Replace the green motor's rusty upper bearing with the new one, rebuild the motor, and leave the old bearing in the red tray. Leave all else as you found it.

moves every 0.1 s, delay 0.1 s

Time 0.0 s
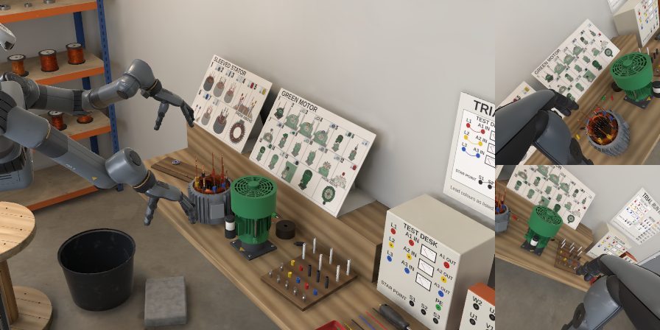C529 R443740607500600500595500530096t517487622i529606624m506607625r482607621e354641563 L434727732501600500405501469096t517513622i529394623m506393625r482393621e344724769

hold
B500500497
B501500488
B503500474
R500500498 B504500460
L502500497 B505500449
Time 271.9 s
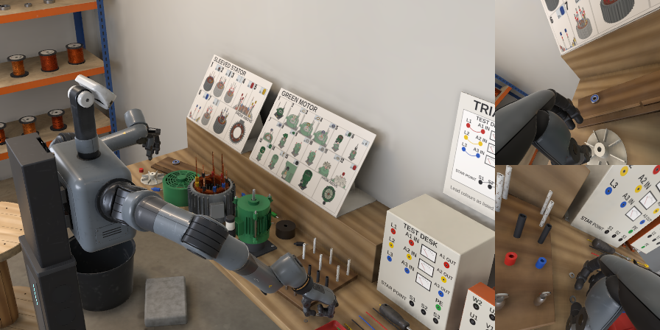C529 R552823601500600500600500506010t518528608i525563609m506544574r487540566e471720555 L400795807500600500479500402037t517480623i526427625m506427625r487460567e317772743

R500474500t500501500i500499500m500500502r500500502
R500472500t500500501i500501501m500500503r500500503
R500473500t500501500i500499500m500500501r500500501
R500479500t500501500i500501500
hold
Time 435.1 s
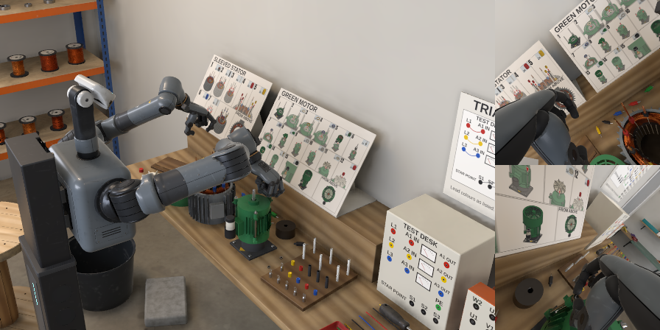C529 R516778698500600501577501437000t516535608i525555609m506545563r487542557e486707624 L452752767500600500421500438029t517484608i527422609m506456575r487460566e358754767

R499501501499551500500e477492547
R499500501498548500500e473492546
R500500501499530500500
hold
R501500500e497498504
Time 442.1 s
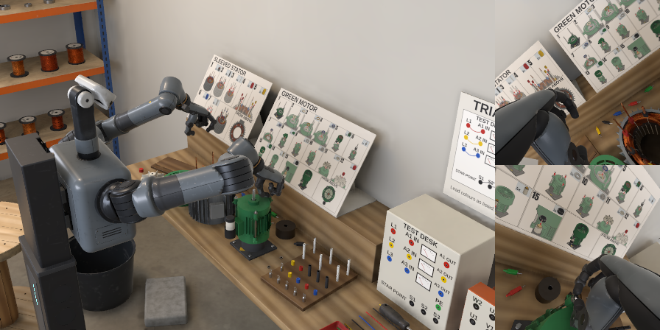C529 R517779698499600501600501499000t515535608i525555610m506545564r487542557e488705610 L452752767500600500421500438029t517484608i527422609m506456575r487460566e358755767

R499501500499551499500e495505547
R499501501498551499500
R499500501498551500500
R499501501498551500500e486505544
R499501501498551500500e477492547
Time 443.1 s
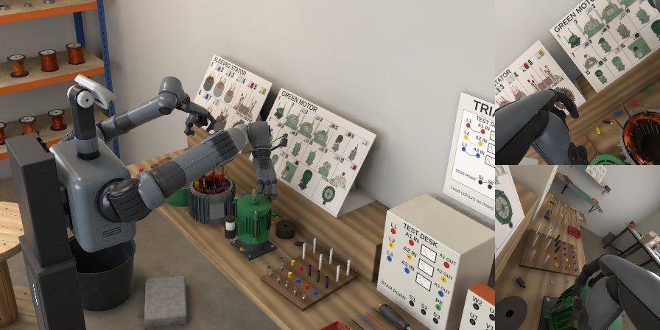C529 R516779698500600500514500401000t516535608i525555610m506545564r486543556e477706645 L452752767500600500421500438029t517484608i527422609m506456575r487460566e358754767

Rt502508497i499492495
Rt501503499i500497498
Rt500499500i500501500
Rt500498500
R501500501t500498500i500503500
Rt500497500i500503500
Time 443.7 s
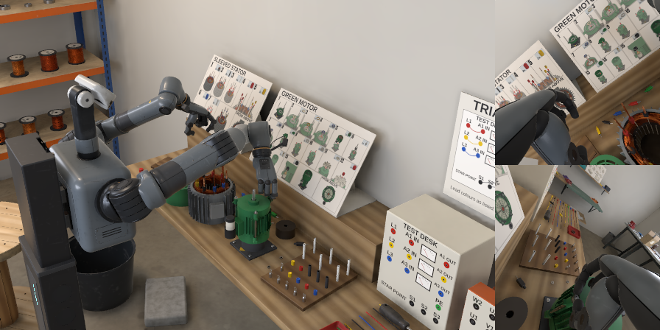C529 R516779698500600500514500401000t516533608i525555610m506545564r486543556e477706645 L452752767500600500421500438029t517484608i527422609m506456575r487460566e358754767

Rt500495500i500506500m500500501r500499501
Rt501495500i501507500m500499505r500499505
Rt501498500m500498507r500498507
Rm500499508r500498508
R500499500m500500506r500499505
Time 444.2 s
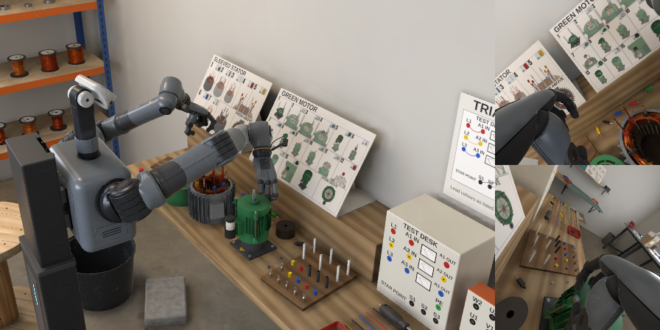C529 R516779698500600500514500401008t517529608i525564610m506543570r487541563e476707645 L453752767500600500421500438029t517484608i527422609m506456575r487460566e358754767

R500495500i500500499m500501504r500499504e497494500
R500489499r500500502e495489500
R500485497500497500500
R500484494500492500500m500500501
R500489487500483500500
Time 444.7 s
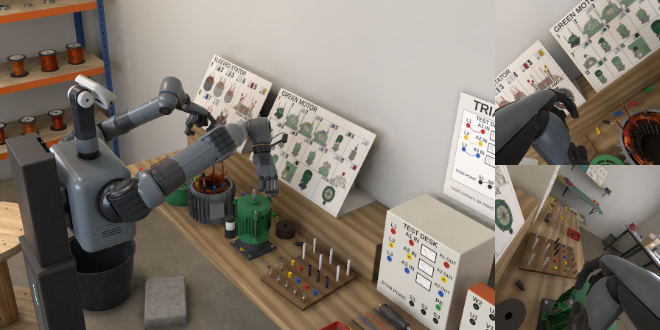C529 R516773697500600500519500402008t517529608i525564609m506544574r487540566e476701643 L452752767500600500421500438029t517484608i527422609m506456575r487460566e358754767

R501496479500474500500
R502499475500469500500
R502499474501468500500e506477457
R501500475501468500500e504480456
R500501476500468500500e503486455
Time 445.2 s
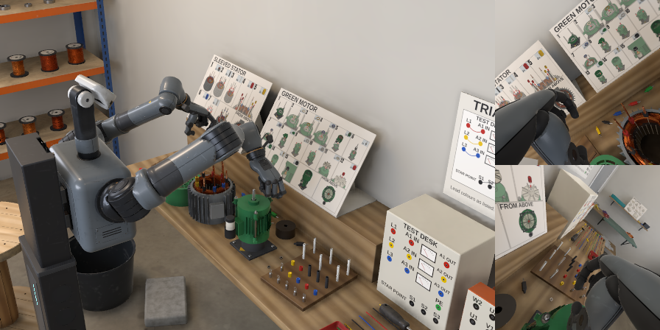C529 R517772685500600500568500426008t517529608i525564609m506544575r487540566e479689622 L453752767500600500421500438029t517484608i527422609m506456575r487460566e358754767

R500502477499468500500e502491454
R501503478500468501500e500494453
R501505479500468501500
R500508480500468500500
R500516479500469500500
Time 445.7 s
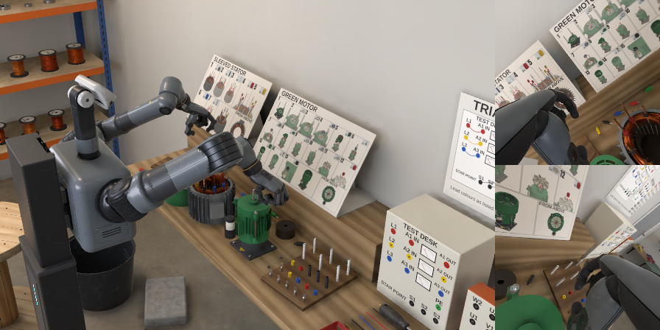C529 R517774673500600500598500478008t517529608i525564609m506544575r487540567e480688597 L452752767500600500421500438029t517484608i527422609m506456575r487460566e358754767

R501525477501469501500e502528447
R501536478501470501500e503537451
R502545481501473500500e503538464
R501549486501475500500e502533473
R501551488501475500500e502533481
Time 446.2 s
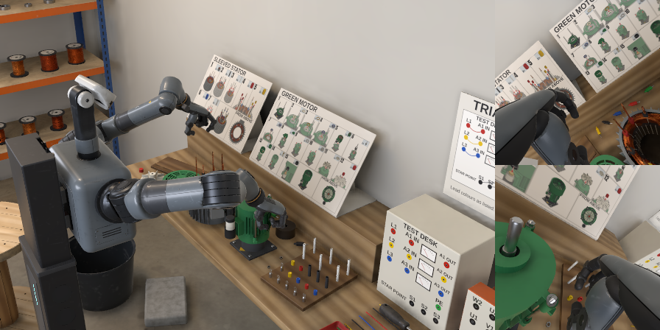C529 R517791664500600500596500527008t517529608i525564609m506544575r487540567e480700578 L453752767500600500421500438029t517484608i527422609m506456575r487460566e358754767

R501550488501475500500
R501550488500476500500
R501542491500484500500
R501531495501492500500
R501517499
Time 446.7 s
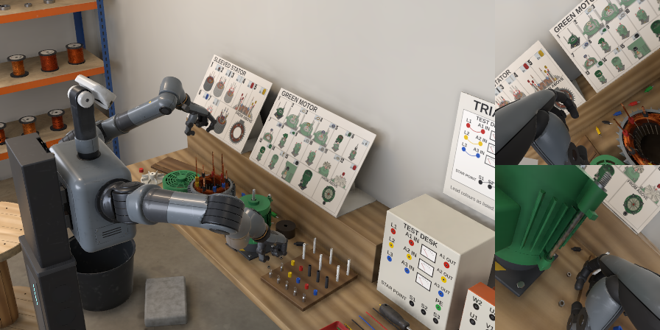C529 R517817658500600500579500562008t517529608i525564609m506544575r487540567e482716572 L453752767500600500421500438029t517484608i527422609m506456575r487460566e358754767

hold
hold
hold
R500500500
hold
R500503501500501500500
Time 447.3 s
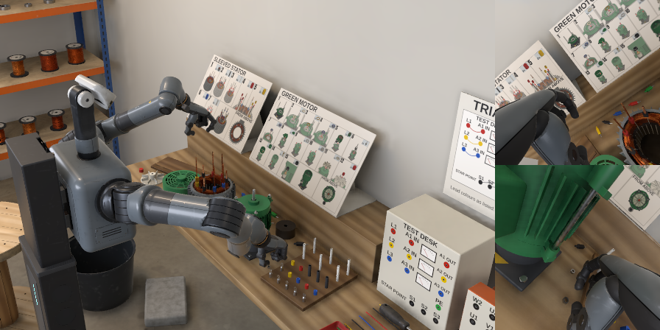C529 R517818658500600500579500562008t517529608i525564609m506544575r487540567e482717572 L453752767500600500421500438029t517484608i527422609m506456575r487460566e358754767

R499508504500504500500
R498512505500505500500
R498511503
R499509501500502500500
R500508500500501500500
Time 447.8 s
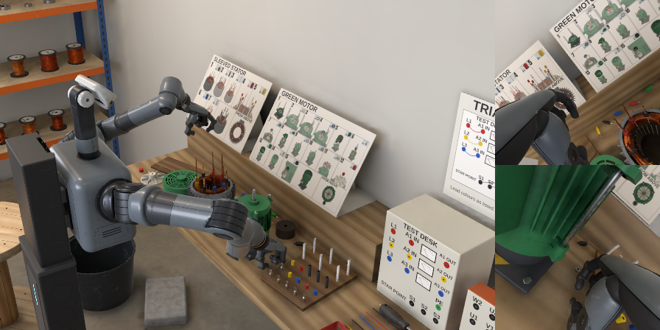C529 R517823660500600500582500557008t517529608i525564609m506544575r487540567e484721575 L453752767500600500421500438029t517484608i527422609m506456575r487460566e358754767

R500506500
hold
R500501500
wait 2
Rt500504500i499496501
hold
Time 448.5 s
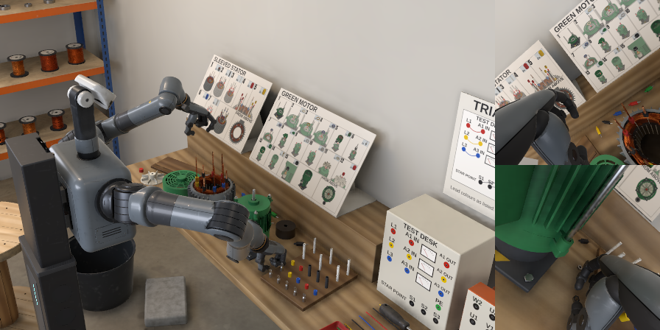C529 R517825660500600500582500557008t517529608i525563609m506544575r487540567e485722575 L452752767500600500421500438029t517484608i527422609m506456575r487460566e358754767

Ri499495500
Rt500503500i499495500
Ri499495500
Rt500502500i499495500
Rt500503500i499495500
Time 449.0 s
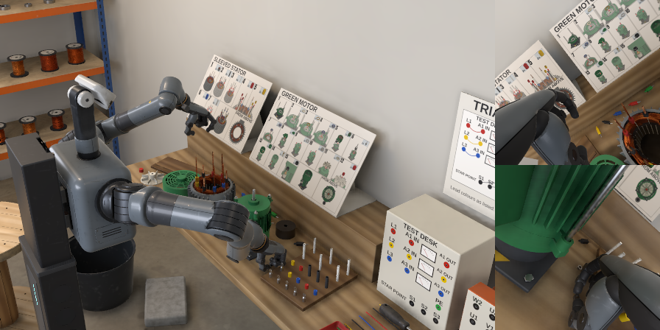C529 R517825660500600500582500557000t517534608i525556609m506544575r487540567e485722575 L452752767500600500421500438029t517484608i527422609m506456575r487460566e358754767

Rt501500499i500499499
Rt501503498i500497497m500500498r500500499
Rm500500497r500500497
Rt501504498i500496498
Rm500500497r500500497
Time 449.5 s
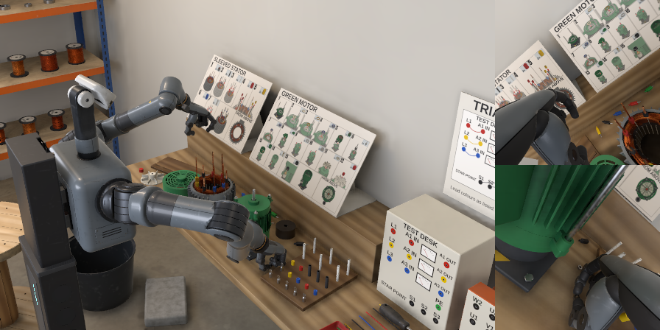C529 R517825660500600500582500557000t517534607i525555609m506544572r487540564e485722575 L452752767500600500421500438029t517484608i527422609m506456575r487460566e358754767

Rm500500497r500500497
R500499500i500495498m500500497e501495503
R500498500t501505499m500500497r500501498e500496501
R500496500i500494497m500500497r500501498e499498499
R500494500t501506498i500494497m500500497r500501498e499496499
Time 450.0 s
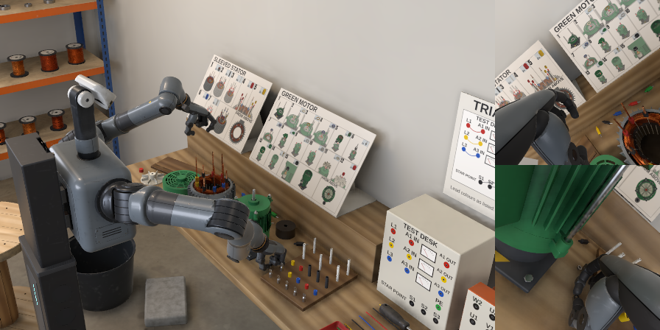C529 R517824660500600500582500557000t517534608i525555609m506544568r487541561e485721576 L453752767500600500421500438029t517484608i527422609m506456575r487460566e358755767

R500491500t501507497i500493496r500501497
R500490500t501508496m500501498
R500490500
R500490500
R500490500m500500498r500501499
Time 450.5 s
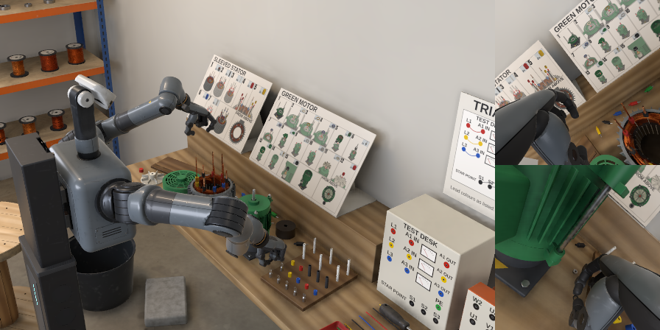C529 R517819660500600500582500557000t517534608i525554609m506545565r487542558e484718574 L452752767500600500421500438029t517484608i527422609m506456575r487460566e358754767

R500492500
R500496500
hold
hold
hold
hold
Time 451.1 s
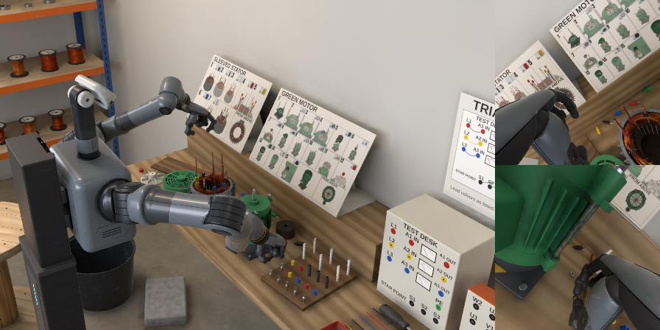C529 R517817660500600500582500557000t517534608i525554609m506545563r486543557e483716574 L452752767500600500421500438029t517484608i527422609m506456575r487460566e358754767

hold
R500500499
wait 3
R497478502
R495457505
R494447507
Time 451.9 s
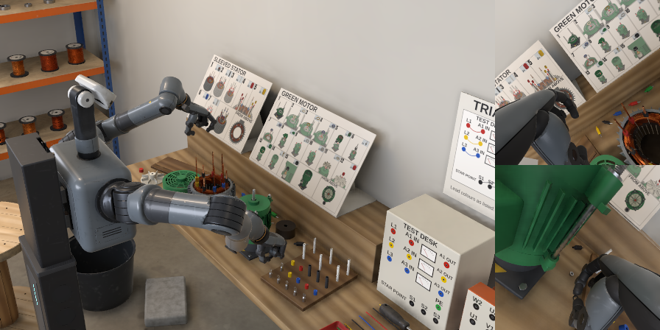C529 R516811660500600500582500557000t517534608i525554609m506545563r486543557e481712571 L453752767500600500421500438029t517484608i527422609m506456575r487460566e358754767

R494447507e487475491
R495448507e487476493
R496448507
R495449507
R494448508499500500500
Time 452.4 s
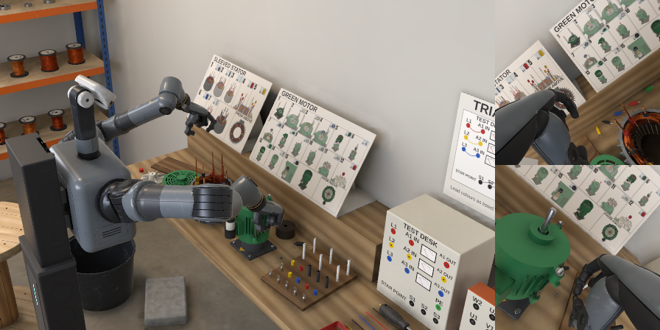C529 R513783664500600501582499557000t517534608i525554609m506545563r486543557e474701566 L453752767500600500421500438029t517484608i527422609m506456575r487460566e358754767

R492450510499499500500
R489455515499497500500
R481472526499491500500e502484514
R473489536500484500500e507485522
R470502541500481501500e511489528
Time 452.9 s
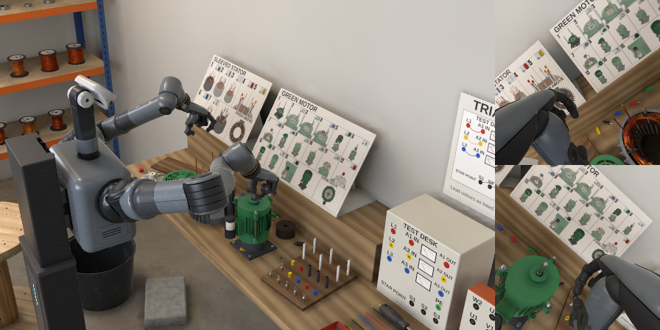C529 R506762673500600500576500565000t517534608i525554609m506545563r486543557e473694571 L452752767500600500421500438029t517484608i527422609m506456575r487460566e358754767

R469509541500480501500e513493531
R470512540500480500500e514497533
R471514537501481500500e512498533
R479517527501486501500
R489518513501493501500
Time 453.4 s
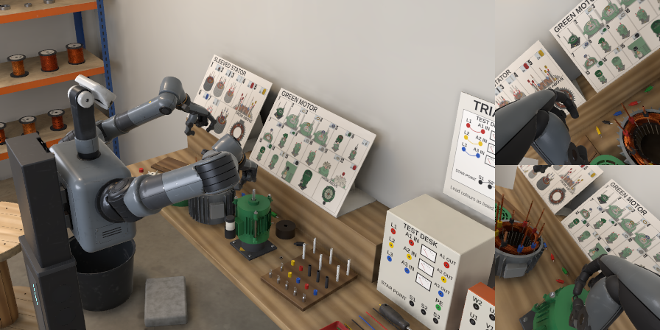C529 R490767695500600499549500587000t517534608i525554609m506545563r486543557e480691588 L452752767500600500421500438029t517484608i527422609m506456575r487460566e358754767

R497515504501498500500
R500510500
R500505499
hold
R500500500
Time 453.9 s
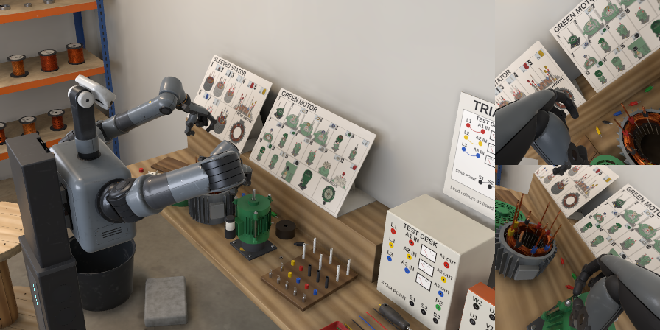C529 R489773697500600500545500589000t517534608i525554609m506545563r486543557e482694590 L453752767500600500421500438029t517484608i527422609m506456575r487460566e358754767

hold
Rt501509496i499492495
R501503499t501510496i499491495
R501506499
R500507500t502510495
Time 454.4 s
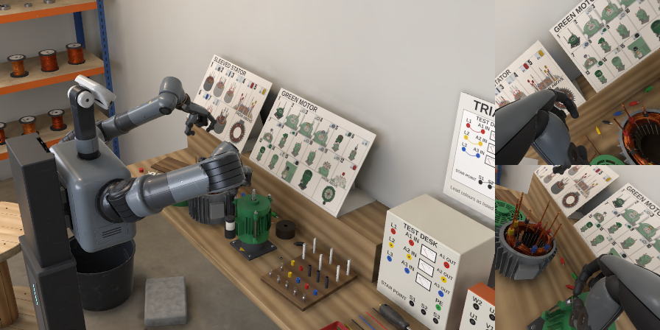C529 R489774696500600500546500589000t516534608i525554609m506545563r486543557e482695590 L452752767500600500421500438029t517484608i527422609m506456575r487460566e358754767

R500506500
R500505500
R500503500
R500502500
R500502500
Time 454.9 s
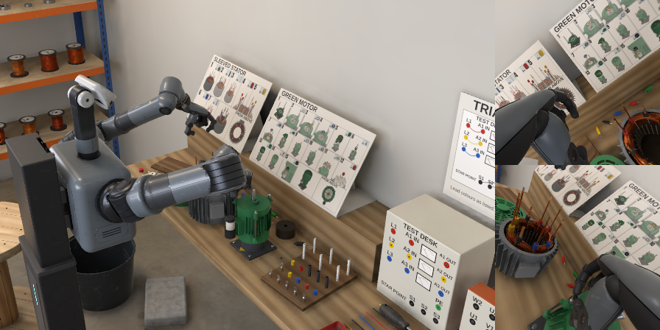C529 R489777697500600500546500589000t516535608i525554609m506545563r486543557e483696590 L452752767500600500421500438029t517484608i527422609m506456575r487460566e358754767

R500502501500501500500
R501501501500503500500
R501500500500505500500
R502499499500507500500
R501499498500509500500
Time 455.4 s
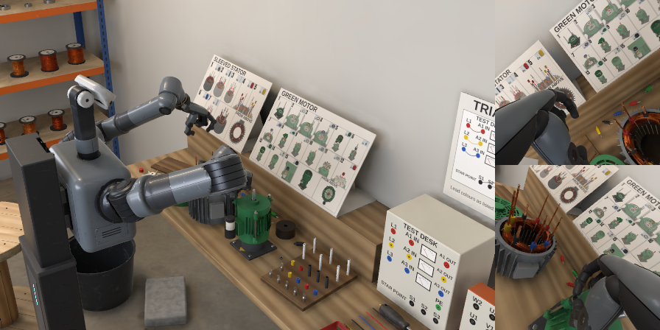C529 R489777697500600500550500586000t516534608i525554610m506545563r486543557e483696591 L452752767500600500421500438029t517484608i527422609m506456575r487460566e358754767

R501499497500510500500
R499499497500511500500
R498500498500512500500e500497507
R498500499500514500500
R498500500500515500500
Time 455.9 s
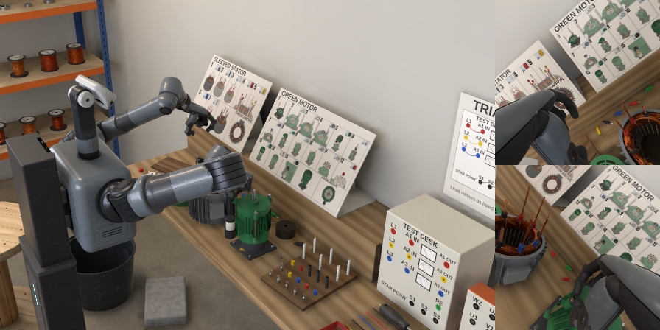C529 R489777696500600500569500573000t516535608i525554610m506545563r486543557e483696594 L453752767500600500421500438029t517484608i527422609m506456575r487460566e358754767

R498500501500515500500
R499500501500516500500
R500500500500517500500
R501501499499518500500
R501501498499519500500e499495517
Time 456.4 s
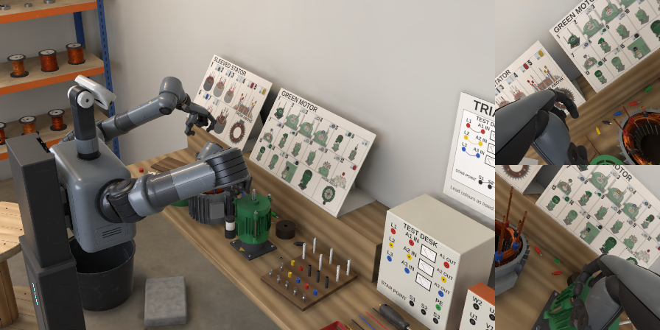C529 R489777696500600500587500549000t516535608i525554610m506545563r486543557e484696600 L452752767500600500421500438029t517484608i527422609m506456575r487460566e358754767

R501501497500520500500
R500501496500521500500
R499502496499521500500
R499502497499522500500
R498502498500523500500e497497524
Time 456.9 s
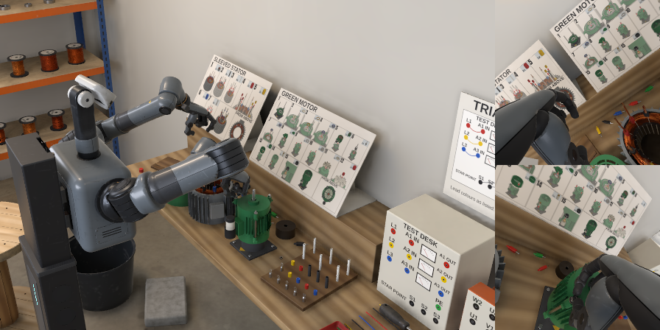C529 R489777696500600500599500512000t517534608i525554610m506545563r486543557e484694610 L452752768500600500421500438029t517484608i527422609m506456575r487460566e358754767

R498502499500523500500
R498503500499524500500
R499503501499525500500
R499503502500525500500
R500503502500526500500
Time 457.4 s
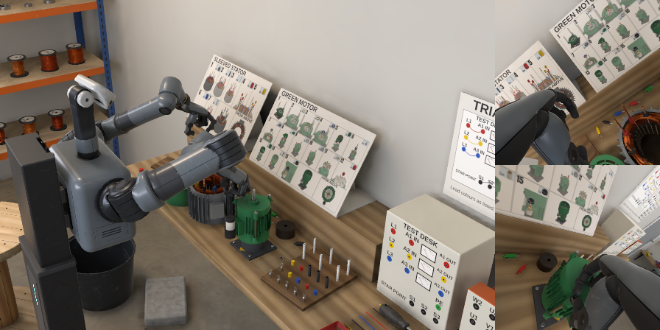C529 R488777695500600500594500467000t516535608i525554610m506545563r486543557e482695622 L452752767500600500421500438029t517484608i527422609m506456575r487460566e358754767

R500503502500526500500e495503521
R500503501500527500500
R500503501499528501500
R499503500499529501500e492500520
R499502500500528500500e486490520
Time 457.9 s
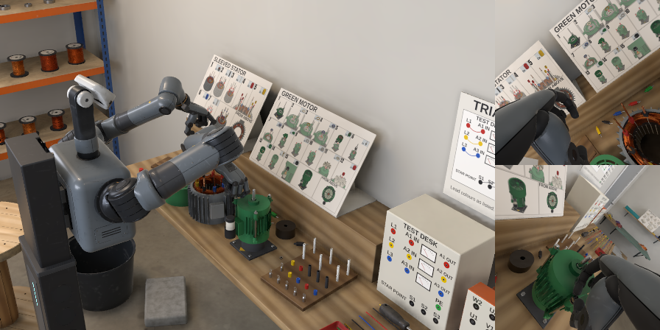C529 R488778695500600500566500425000t516534607i525554609m506545563r486543557e479696632 L452752767500600500421500438029t517484608i527422609m506456575r487460566e358754767

R499502500500518500500
hold
hold
R500500500t504511495i499489493e496494502
R500499500t504512495e493491503
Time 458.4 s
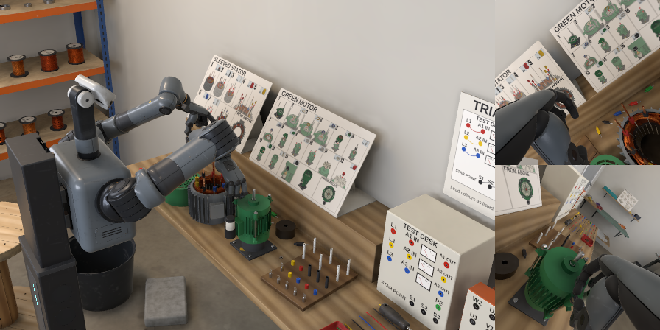C529 R488777695500600500553500415000t516534608i525554610m506545563r486543557e476693636 L453752767500600500421500438029t517484608i527422609m506456575r487460566e358754767

R500498500t504512494i499488492e494491502
R500497500e495493502
Re496495501
hold
hold
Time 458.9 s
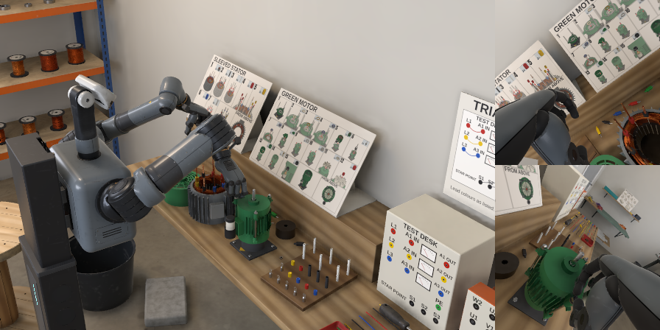C529 R488777695500600500553500415000t516535608i525554610m506545563r486543557e474690637 L453752767500600500421500438029t517484608i527422609m506456575r487460566e358754767

hold
Rt503509496i499491494
R500498500500499500500t501503499i500497498
R500498500500498500500t500499500i500501500
Rt500498500i500502500
R500500499500499500500t500497500i500503500
R500501499500495500500t501495500i501507500m500499504r500499504
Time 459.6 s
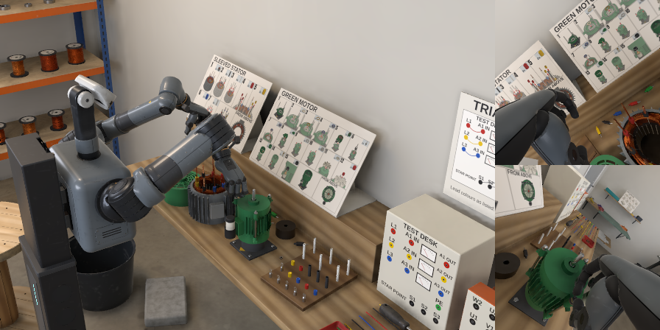C529 R488777696500600500555500416000t516534608i525554610m506545563r486543557e474690636 L452752767500600500421500438029t517484608i527422609m506456575r487460566e358754767

R501501499500478500500t501498499m500500506r500499505
R502500500500460500500m500500506r500499505
R502500500501451500500t500501500m500500506r500499505e506489469
R501500500501449501500i500500499m500500505r500499504
R501500500500449501500m500500505r500499504
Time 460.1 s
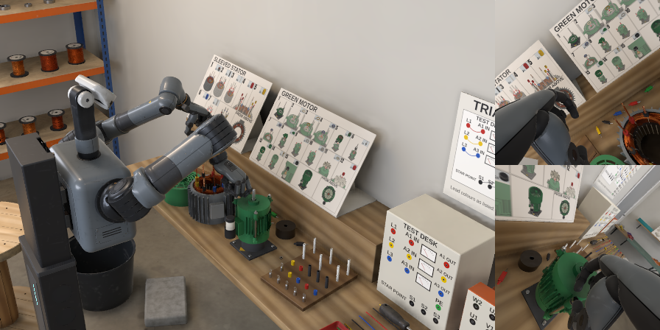C529 R489777696500600500592500462005t517531608i525561610m506544571r487541564e477686624 L452752767500600500421500438029t517484608i527422609m506456575r487460566e358755767

R501501500500449500500m500500503e508498457
R501501501501449500500
R500500501501449501500
R500500501501449501500e504509455
R501501501501450501500
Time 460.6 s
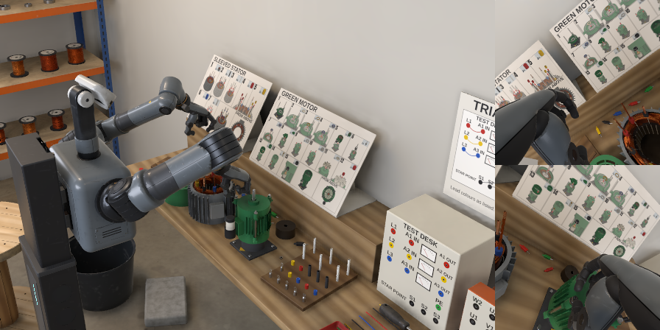C529 R489777696500600499585500553005t517531608i525561609m506544575r487541567e480688601 L452752767500600500421500438029t517484608i527422609m506456575r487460566e358755767

R501501501501453501500
R501501501500454501500e495494488
R501501501500462501500e489480505
R501499502501472501500
R501499502501478500500e494490510
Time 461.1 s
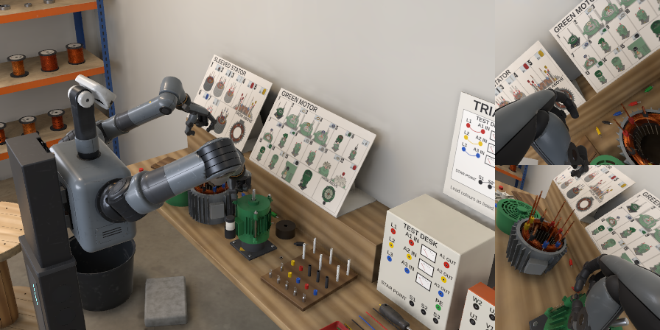C529 R488778697500600499522501598005t517531608i525561609m506544575r487541567e477683597 L453752767500600500421500438029t517484608i527422609m506456575r487460566e358754767

R500500502501479500500e507512497
R500501500500477500500e518532487
R500501499499472500500
R499501499500468500500
R498500501500463501500
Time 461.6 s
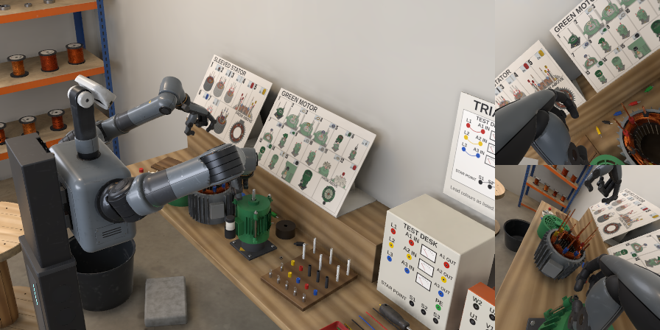C529 R489778697500600500477500597005t517531608i525561609m506544575r487541567e484697594 L453752767500600500421500438029t517484608i527422609m506456575r487460566e358754767

R498500501500457501500
R498500501500452501500e512528528
R498501501500450500500
R497500501500449500500e505519542
R498501500500448500500
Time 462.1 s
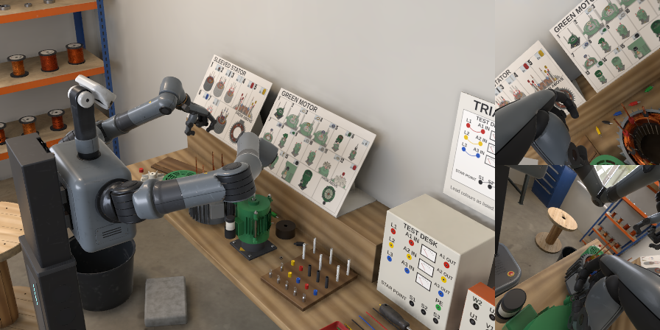C529 R488778697500600500412500548005t517531608i525561609m506544575r487541567e490712608 L453752767500600500421500438029t517484608i527422609m506456575r487460566e358754767

R498500499500453500500e498511542
R499501499499471500500
hold
hold
R500500499500500499500
